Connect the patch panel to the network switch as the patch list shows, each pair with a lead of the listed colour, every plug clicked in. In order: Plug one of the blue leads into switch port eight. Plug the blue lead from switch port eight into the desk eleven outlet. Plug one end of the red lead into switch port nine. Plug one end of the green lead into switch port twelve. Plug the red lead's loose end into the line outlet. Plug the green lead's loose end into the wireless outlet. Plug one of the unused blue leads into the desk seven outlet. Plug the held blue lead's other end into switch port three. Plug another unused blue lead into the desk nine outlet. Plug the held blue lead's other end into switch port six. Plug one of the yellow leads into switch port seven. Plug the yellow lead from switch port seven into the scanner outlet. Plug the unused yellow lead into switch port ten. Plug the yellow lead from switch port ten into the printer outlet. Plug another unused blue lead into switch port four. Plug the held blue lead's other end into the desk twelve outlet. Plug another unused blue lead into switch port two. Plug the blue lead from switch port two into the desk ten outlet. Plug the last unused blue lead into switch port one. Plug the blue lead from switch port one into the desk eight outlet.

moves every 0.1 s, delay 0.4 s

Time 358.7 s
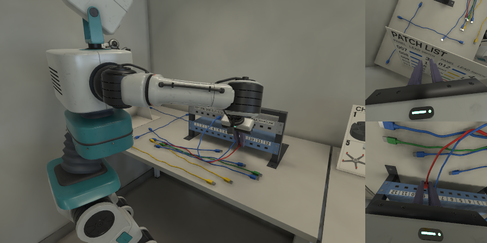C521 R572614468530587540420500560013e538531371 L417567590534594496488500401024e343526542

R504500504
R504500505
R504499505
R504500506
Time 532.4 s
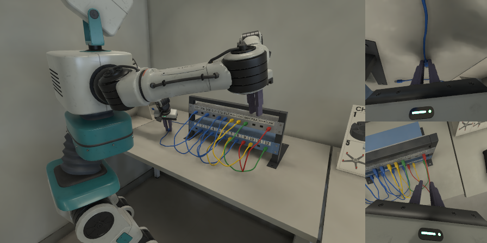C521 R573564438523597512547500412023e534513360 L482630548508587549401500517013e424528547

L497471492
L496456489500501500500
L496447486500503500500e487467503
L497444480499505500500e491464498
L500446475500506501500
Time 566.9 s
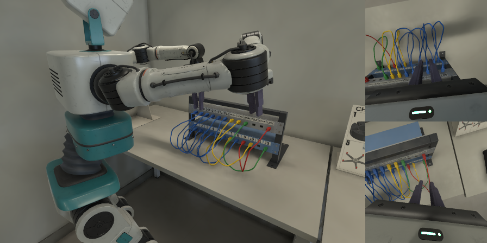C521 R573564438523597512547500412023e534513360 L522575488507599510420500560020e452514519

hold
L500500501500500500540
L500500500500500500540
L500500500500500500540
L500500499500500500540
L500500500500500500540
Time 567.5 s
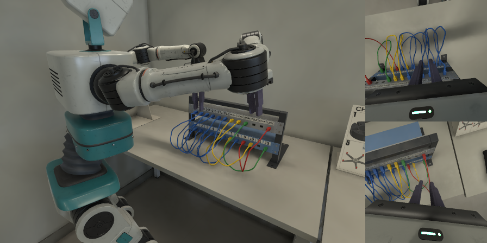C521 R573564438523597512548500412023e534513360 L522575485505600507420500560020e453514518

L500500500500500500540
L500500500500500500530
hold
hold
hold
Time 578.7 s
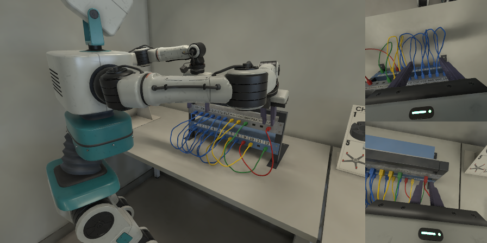C521 R594580452530587540580500440021e536522360 L521575484505600507420500560090e453517518

R505514507
R504514505
R502513504
R501507502
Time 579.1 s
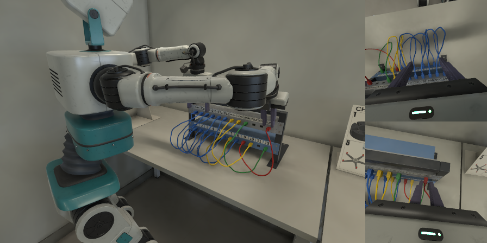C521 R595583454530587540580500440021e536523362 L521575484505600507420500560090e453517518

hold
hold
R501500500500500500479
hold
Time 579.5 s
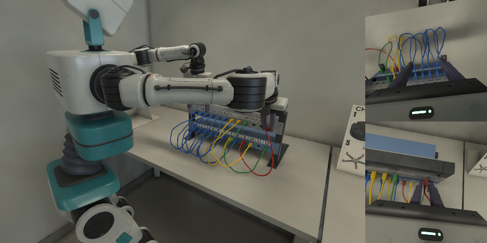C521 R596589456530587540580500440021e537525365 L521575484505600507420500560090e453517518

hold
R500500500
hold
hold
hold
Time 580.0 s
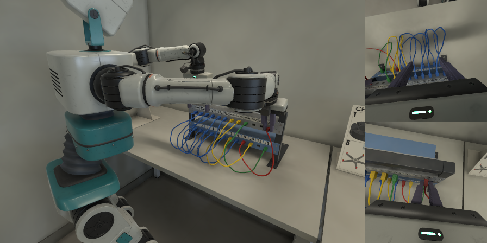C521 R597589456530587540580500440014e537525365 L521575484505600507420500560090e453517518

R501500502
R502500503
R503500505
R504500506
R505500507
R506500507
R506500508
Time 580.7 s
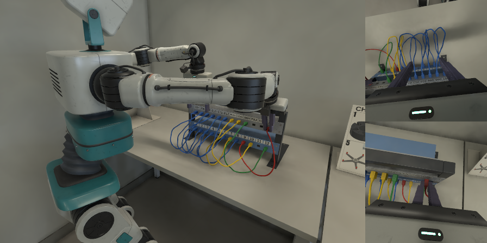C521 R597589456530587539580500440013e537525366 L521574484505600507420500560090e453517518

hold
hold
R507500509
R508500510
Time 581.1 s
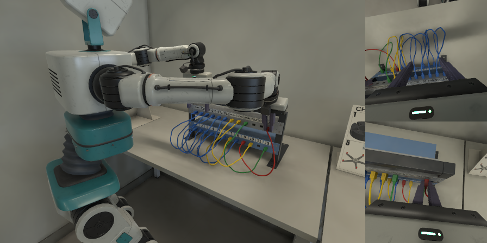C521 R597589456529588539580500440013e538525367 L521574484505600507420500560090e453517518

hold
hold
R506501508
R503501505
R502500502
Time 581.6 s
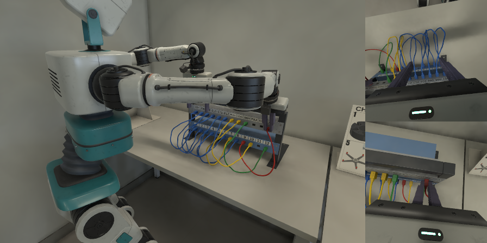C521 R597589456528588538580500440013e538525368 L521574484505600507420500560090e453517518

R500500501502500499514
R500500501501500499508
R500500501
hold
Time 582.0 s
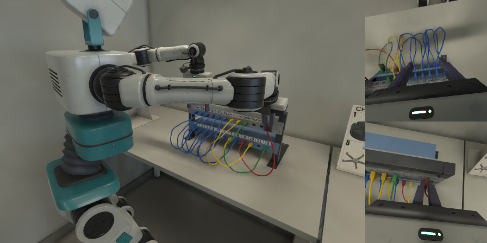C521 R597589456529587539580500440013e538525367 L521575484505600507420500560090e453517518

hold
hold
hold
hold
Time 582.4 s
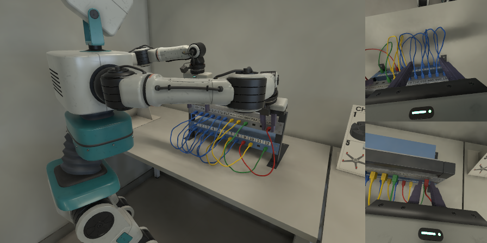C521 R597589456530587540580499440027e537526366 L521575485505600507420500560090e453517518

R500496499
R499491498
R497486496
R494481493
R490473488
R484469483e493487480
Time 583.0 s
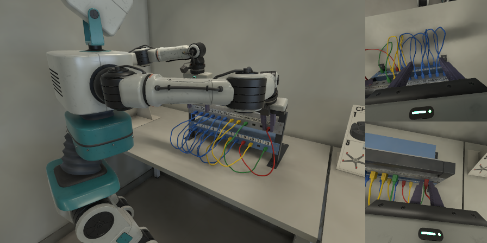C521 R597588456530587540580500440021e537525365 L521575484505600507420500560090e453517518

R476473480
R470481480
R472487483
R477491486
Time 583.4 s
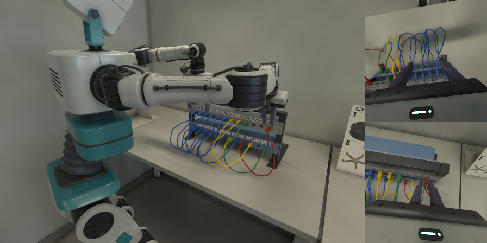C521 R594580453530587540580499440021e536523361 L521575484505600507420500560090e453517518

R486496492
hold
hold
hold
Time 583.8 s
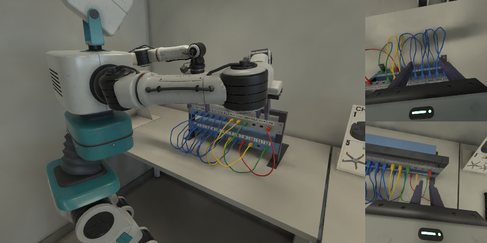C521 R582570445531586540580499440021e531520349 L521575484505600507420500560090e453517518

hold
hold
hold
hold
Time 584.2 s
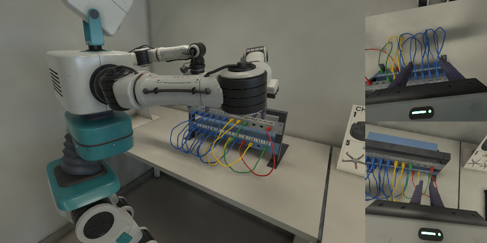C521 R579569443530587540580499440021e530520347 L521575484505600507420500560090e453517518

hold
hold
hold
hold
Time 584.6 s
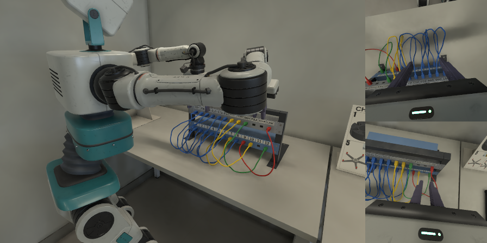C521 R579569443530587540580500440021e530520347 L521575484505600507420500560090e453517518

hold
hold
hold
hold
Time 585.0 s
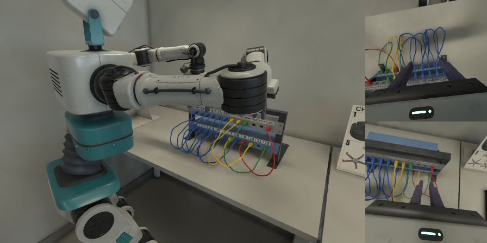C521 R579569443530587540580500440021e530520347 L521575484505600507420500560090e453517518

done
